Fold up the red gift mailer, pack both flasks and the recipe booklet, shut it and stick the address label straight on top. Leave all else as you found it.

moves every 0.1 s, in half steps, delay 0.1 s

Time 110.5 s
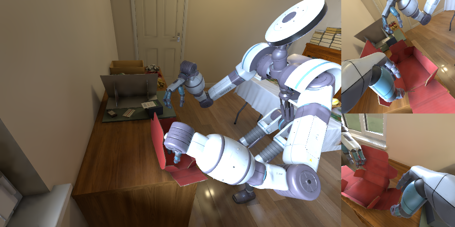C534 R512631470510593465408495461056t521520653i530596655m506596654e580668556 L509644380505600502529500404036t521470653i530414655m506414654e614626337

hold
hold
L498502501
R501498502 L499502503
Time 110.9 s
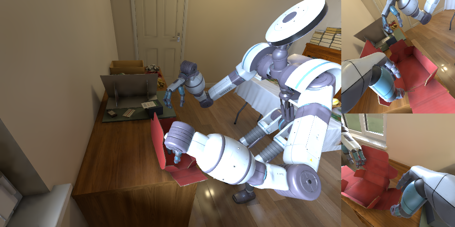C534 R512631470510593465408495461056t521520653i530596655m506596654e580668556 L509644380505600501529500404036t521470653i530414655m506414654e614626337

hold
hold
hold
R481536519480498494500 L506522498
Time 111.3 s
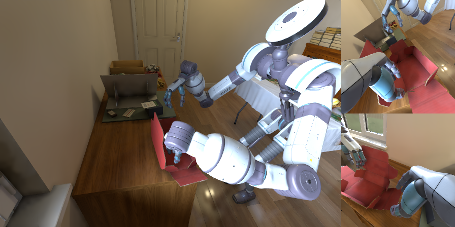C534 R512630470510593465408495461056t521520653i530596655m506596654e580667556 L509644380505600501529500404036t521470653i530414655m506414654e614626337

R464570540462498489500 L512542497499498503500
R456594554451498486500 L512556497
R458590550449498487500 L509550499499498503500
R470596535454500487500 L506552498
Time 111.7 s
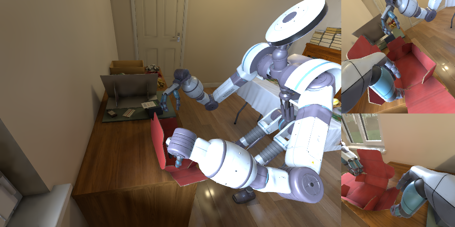C534 R505645478519577439408492461056t521520653i530596655m506596654e598678559 L511654380503600501530500405036t521470653i530414655m506414654e618630336

R482596516460502490500 L503554498
R499586487471502492500 L502552499
R510568463480502494500 L503550501t500497500i500503500m500501500
R517546444489500498500e536524453 L502530499t500494500i500506500m500505500
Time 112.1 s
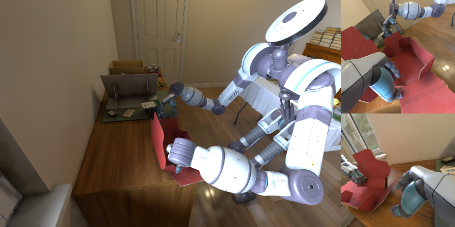C534 R503661476523561424407489464056t521520653i530596655m506596654e612686553 L512664380503600501530500405035t521470653i530415655m506414654e621634337

R517530442e524518456 L500512500i500506500
R512514459 Lt500495500i500506500m500505500
L500500500t500495500i500506500m500505500
Lt500495500i500506500m500505500
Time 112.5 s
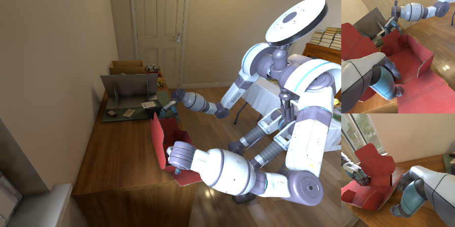C534 R506665467523559423408489464056t521520653i530596655m506596654e615688547 L512666380503600501530500405022t521463654i530422655m506420654e621635337

Lt500495500i500506500m500505500
Lt500495500i500506500m500505500
Lt500495500i500506500m500505500
Lt500495500i500507500m500505500
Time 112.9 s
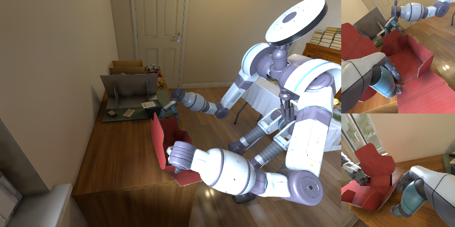C534 R506665468523559423408489464056t521520653i530596655m506596654e615688547 L512666380503600501530500405009t521457654i530430655m506426654e621635337

R500500500 Lt500495500i500506500m500505500
Lt500495498i500504498m500502499
R501500497 Lt502484494i499510495m500505497
R502490492508500502500 Lt503474489i499515492m500508495
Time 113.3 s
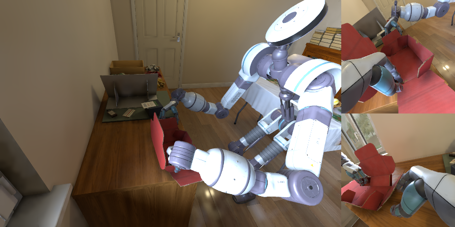C534 R506665468523559423408489464056t521520653i530596655m506596654e615688547 L512666380503600501530500405001t522453653i530435654m506428654e621635337

R503480486517500504500 L501502502498500501500t503472488i499517492m500509495
R504474483520500506500 L507504507490500506500t503474489i499518492m500509496
R505476482518500505500 L511506514481500512500
R505474482516500506500 L515508519476500515500m501507497
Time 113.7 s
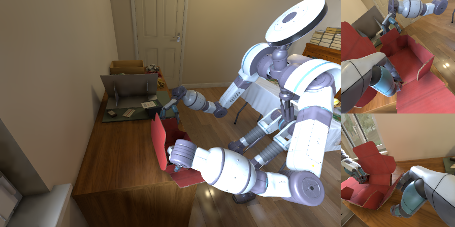C534 R507661465521569430408490462056t521520653i530596655m506596654e611686548 L513666381499600495530495405000t519452652i525435654m506431653e623635336

R505476482516498506500 L515510519475498516500i504519492
R506478480516498506500 L514512517475498516500
R505478478516498506500 L514514517476498515500
R507480477516496506500 L512516519476496515500t502474489m500503499
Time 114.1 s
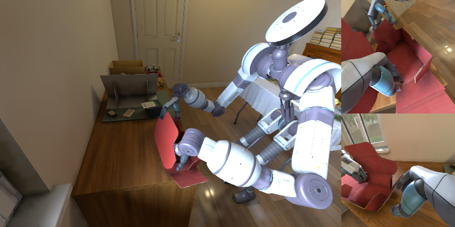C534 R508657461518577439409490461056t521520653i530596655m506596654e605684548 L515668384488597477533482407000t523452652i533435654m507433652e628636334

R506480480516496506500 L511518517475496513500
R503486486 L511520517475496513500
R500494496504500502500 L508524516477496512500
L502532511478496507500
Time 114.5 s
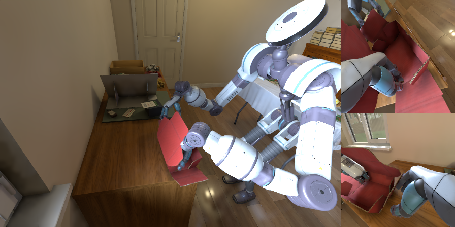C534 R508654458517582445409490459056t521520653i530596655m506596654e600682548 L516670387479590462539472412000t523452652i533434654m506433652e632637333

L493540504480494494500
L491540501483494480500i496518492m500505498
L490538499488496470500
Ri501499500 L492530498490498462500
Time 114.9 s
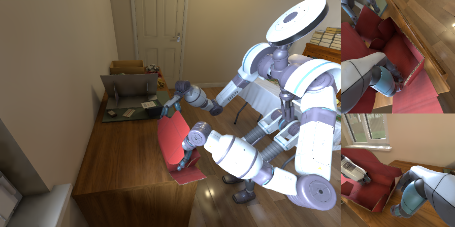C534 R509654459516582445409490459056t521520653i529597655m506596654e601682548 L516672387481590460540470414000t522453652i533434654m506431653e630638335

L496534498493498455500
L497538499495500451500
Ri502498500 L500544500495500451500
L503548501493502459500
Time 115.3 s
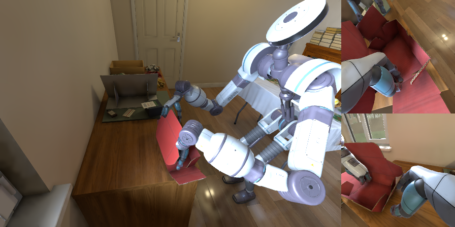C534 R509654459516582445409490459056t521520653i529597655m506596654e601682548 L515670387496593465535468412000t519452652i533434654m506431653e621636338

L506550501488502467500
L506552501487502473500
hold
hold
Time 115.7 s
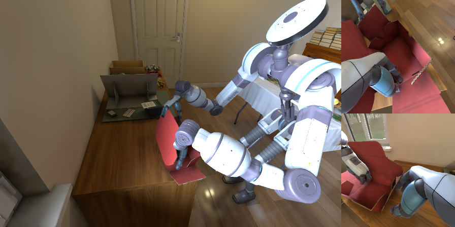C534 R509654459516582445409490459056t521520653i530597654m506596654e601682548 L515670387498594465535468412000t518452652i533434654m506431653e620636339

R493482523504500500500 L506542501
R491458546511504502500t500502500i501498500m500499500 L506534501
R503442538520512516500t500506500i500495500m500495500 L506524501
R523444509526518529500t500509500i499493500m500492500 L507518503
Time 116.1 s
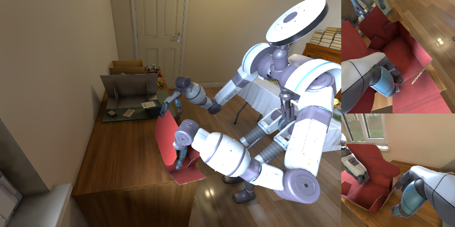C534 R508647466510586450408489462052t521521653i531594655m506594654e597679552 L515670387500594465534467412000t518452652i533434655m506430653e619635339

R537446476529522541500t500511500i499490500m500490500e500500493 L506518501
R541454453528524548500t500502500i500497500m500498500
R531480426523524552500t501507498i500495499m500498499 L503520501
R516508407517520553500t500500499i500499500m500499500
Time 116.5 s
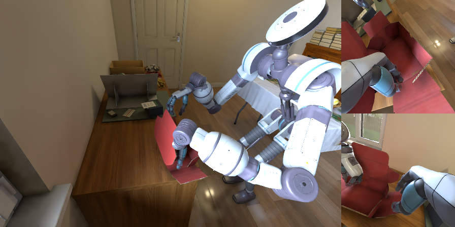C534 R514638458475591467410466474037t522530653i530587654m506588654e598680549 L516669387503594466533467412000t519452652i533434655m506430653e618635340

R501532390513516554500t500503500i500496500m500496500
R491544382510514553500e541526457
R482542386509510547500t500502500m500497500e507506474
R470532401506508536500t500507499i500495499m500498500e466486488
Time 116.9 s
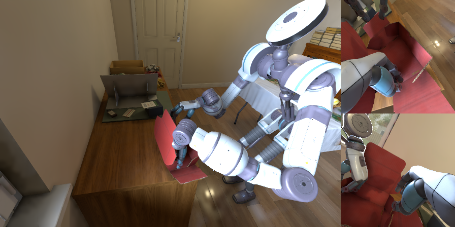C534 R512644437442578479424438479030t522532653i530583654m506584654e605685539 L516669387503594466533466412000t519452652i533434655m506430653e618635340

R454508432504504521500t501516496i500489497m500495498e447476484
R445490459502500506500t500500501i500500501m500499500e444476476
R440478477501498497500t500501500i500499500m500498500e438470480
R443474482502498492500t499491502i500506501m500502501e419454495
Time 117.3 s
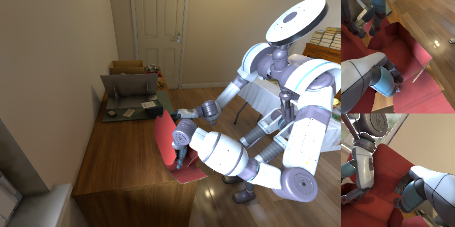C534 R502643426435574482429433479021t522538652i530579654m506581654e594680535 L516669387504594466533466412000t519452652i533434655m506430653e618635340

R449474487503500486500i500503501e417450493 L500526500
R455478489506500480500i500504501m499503501e429454479 L497530499
R460486485507500477500e435452480 L495530496
R459494484507498477500e430446490 L496532493
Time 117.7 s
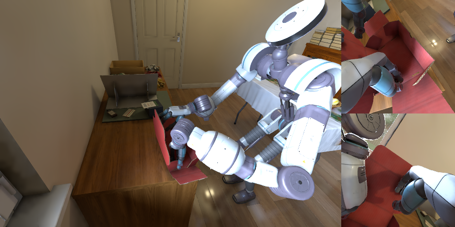C534 R494638424444582484422442477028t521534653i530582655m506582654e578670531 L515671388506593463531463413000t523453652i533433655m506433652e616635341

R455504486507500477500e440450491 L493536493
R454510487507500477500e444450491 L493536493
R455512486505500478500m500501501e444446493 L496528493
R456516487507500477500e453454490 L498526494
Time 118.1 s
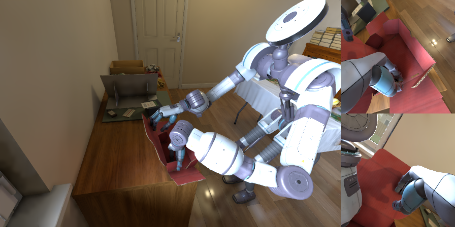C534 R486640422457590488414456474028t521533653i530582655m505582655e566659530 L514673388506593463531463412000t524453652i533434655m506433652e616635342

R456520487507500477500e467466478
R458524486505498478500m501501500
R462528489505500478500m501501500
R466528491504500481500
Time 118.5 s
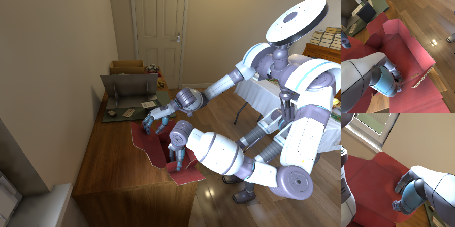C534 R479644420472596492408471473029t521533653i530582655m506583655e561653524 L514673388506593463531463412000t524454652i533434655m506433651e616636342

R477520493502500489500m500499499
R488512496
hold
R500500500499500503500
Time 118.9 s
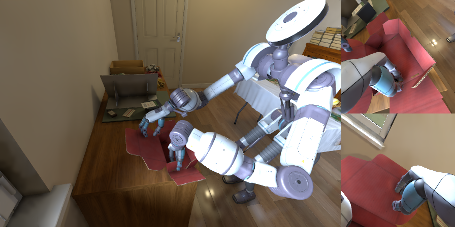C534 R477646419477597493407476472028t521533653i530582654m506582654e560652522 L514673388506593463531463412000t524454652i533434655m506434651e616636342

R520486506497500514500
R546472513494500528500
R564470518490500537500
R568478518489500538500e556558547
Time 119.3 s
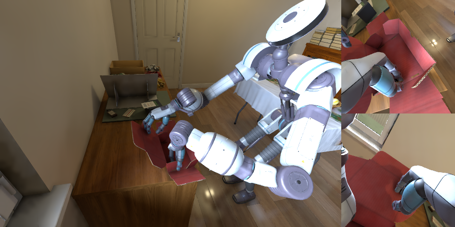C534 R484640421461591489412459474029t521533653i530582655m506582654e564657529 L514673388506593463531463412000t524454652i533434654m506434651e616636342

R570492520489500538500
R573504518489500535500
R578512522494500528500
R578516522495500518500e554538544
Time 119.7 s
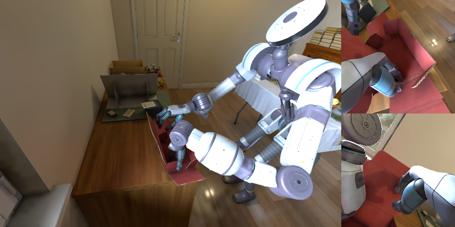C534 R499639426440578483425438477029t521533653i530582655m506582654e577669539 L514673388506593463531463412000t524454652i533434654m506434651e616636342

R551514513e533520529
R518510503499500503500
hold
hold
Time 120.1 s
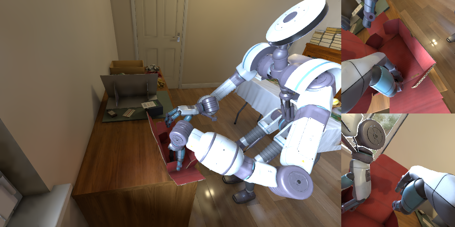C534 R506640428437576482428434478029t521533653i530582655m506582654e582671543 L514673388506593463531463412000t524454652i533434654m506434651e616636342

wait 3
R495504496
hold
hold
R494504499
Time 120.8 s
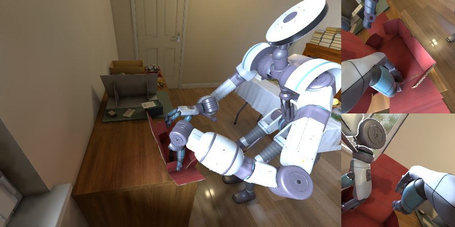C534 R506640427437576482428435478029t521533653i530582655m506582654e581671543 L514673388506593463531463412000t524454652i533434654m506434651e616636342

hold
R494506506501500487500t500496500i500504500m500504500 L498526494494502490500
R493512519502500470500t500493500i500508500m500508500 L497526492496502483500
R491516530504500455500t500491500i500509500m500509500 L496524493496500479500
R491520534504500447500e471480488 L496524493498500478500
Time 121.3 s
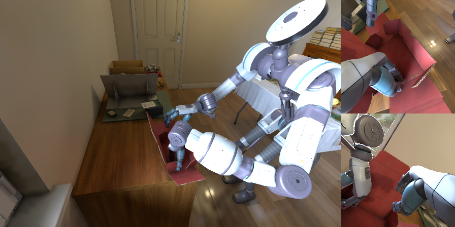C534 R505642431451586483417449477042t521527653i530589655m506589654e579670542 L514674388510593464529463412000t525454653i532434654m506434651e613635343

R489520543503500448500 L497524495497500481500
R484524557504500455500
R480532570502500466500
R477536576503500482500
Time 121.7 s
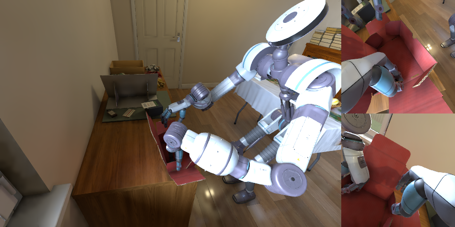C534 R504647442480597485406477476048t521524653i530592655m506592654e576667544 L514674387514593466527463411000t525454653i532434654m506434651e611635344

R482546564
R487558539e530510550
R493568512
R494570499
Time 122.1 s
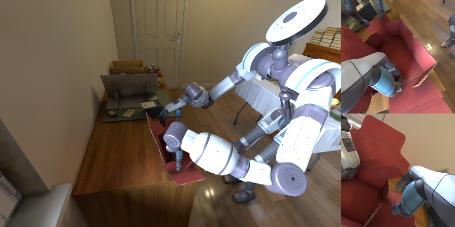C534 R502657452482597485405479476048t521524653i530592655m506592654e582669554 L514674387515593466527463411000t525454653i532434654m506434651e611635344

R502558485
R506538468
R508520452
R511510446
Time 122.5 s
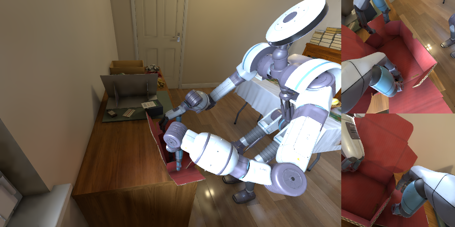C534 R504666446482597485405479476048t521524653i530592655m506592654e586673551 L514674387515593466527463411000t525454653i532434654m506434651e611635344

R509506451t500497500i500503500m500503500
R507504462i500504500e494502475
R503504472t501497500i500504500
R501504476t501498500i500503500
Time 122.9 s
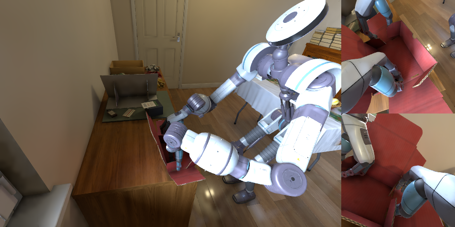C534 R506666439482597486405479476053t521521653i530595655m506595654e585673544 L514674387515593466527463411000t525454653i532434654m506434651e611635344

R502504477t501496500i500504500m500503500
R503502479t501493500i500507500m500505500
R503502482t501493500m500505500
R500502481t501494500i500505499
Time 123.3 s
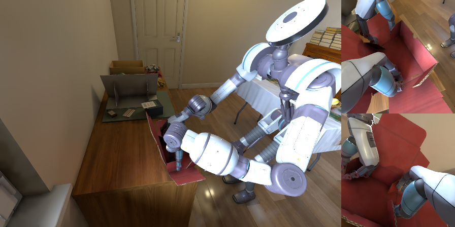C534 R507666435482597486405479476064t521515653i530601655m506599654e584674541 L514674387515593466527463411000t525454653i532434654m506434651e611635344

R499504484t501495500i500504499m500502500
R500504486t501493500i500506500m500505500
R500504488t501493500i501507500
R500504488
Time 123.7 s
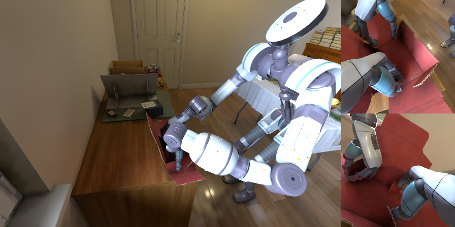C534 R507666432482597486405479476076t521509653i529607654m506604654e584674539 L514674387515593466527463411000t525454653i532434654m506434651e611635344

R498504489t501496500i501504500m500503500
R499504491t501493500i500506500m500505500
R499502491t501493500i500507500m500506500
R499504491
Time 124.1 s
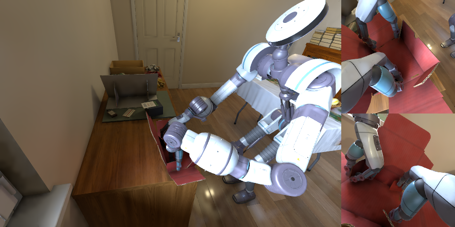C534 R508666431482597486405479476087t521503653i530613654m506609654e584674537 L514674387515593466527463411000t525454653i532434654m506434651e611635344

Rt501497500
R498504497t501499500i500500501
Rt500506500i500495500m500498500
Rt500512501i500491501m500497500
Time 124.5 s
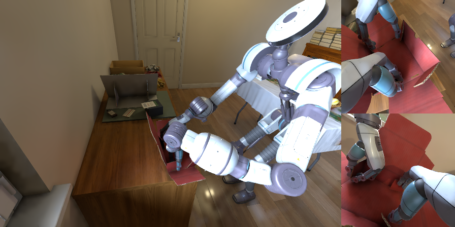C534 R508666430482597486405479476089t521502653i530613655m506611654e584674537 L514674387515593466527463411000t525454653i532434654m506434651e611635344

R496488500t501520500i500487500m500493500
R494460506t502528498i500481499m500489499e479486497
R493436512499500498500t502528496i500481498m500487499e469478496
R494430516t501526494i500481497m500484498e466476495
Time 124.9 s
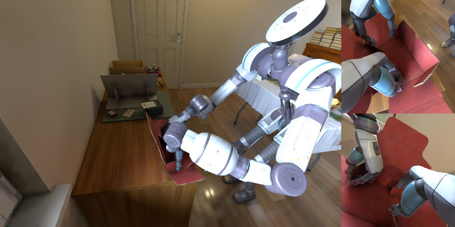C534 R508659431482597485405479476044t523531652i530592654m506599653e581672536 L514674387515593466527463411000t525454653i532434654m506434651e611635344

R499432532496496493500t499488501i500504501m500497501e475480509
R509440556493490485500e485484533
R514448570491486482500e492488548
R510472548
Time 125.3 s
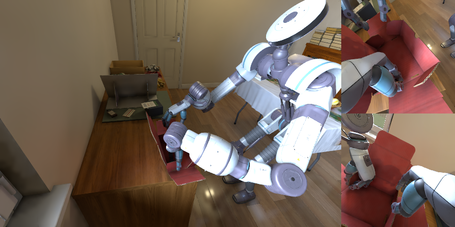C534 R510645441490597480405485472053t522522653i530595655m506596654e577668541 L514674387515593466527463411000t525454653i532434654m506434651e611635344

hold
R496504498
hold
hold
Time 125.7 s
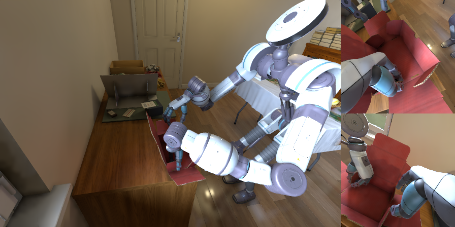C534 R511644443492598479405486471056t522520653i530596655m506596654e577668543 L514674387515593466527463411000t525454653i532434654m506434651e611635344

hold
L497504499500500500500
hold
hold
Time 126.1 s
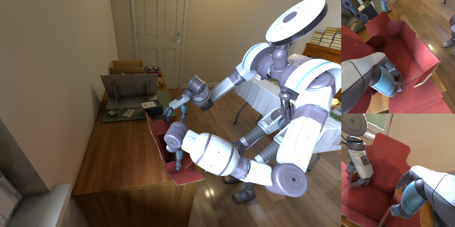C534 R510644443493598479405487471056t522520653i530596655m506596654e577668543 L514674387513594468529466411000t524453652i533434654m506434652e613635344

hold
Lt501472488m500504498
R503492512498498497500 L500510500493502493500
R513476539492492491500 L501522497489504486500
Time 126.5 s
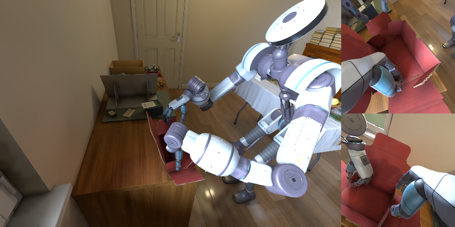C534 R511644444493598479405487470056t522520653i530596655m506596654e577668543 L514674387514593467528464411000t525453652i533434654m506434651e612635344

R519458566488486484500 L500526496486504485500
R519452582485484481500 L501526494487502487500
R514458570489486483500 L501526494
R506480536
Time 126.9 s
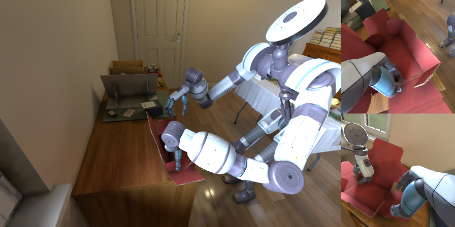C534 R515634458506595470408494462056t522520653i530596655m506596654e578667552 L513674388517592464526461412000t525454652i532435654m506435651e609634345

R501496509
R499504498501500497500
R496502498
R489514516493500497500
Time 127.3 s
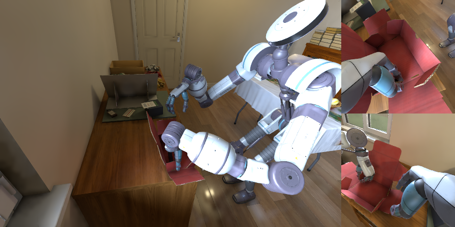C534 R516634459508595470408495461056t522520653i530596655m506596654e578666553 L513674388517592464526461412000t525454652i532435654m506435651e609634345

R476538551477500493500
R464560585463502490500
R459568600456502487500
R463572595456502487500
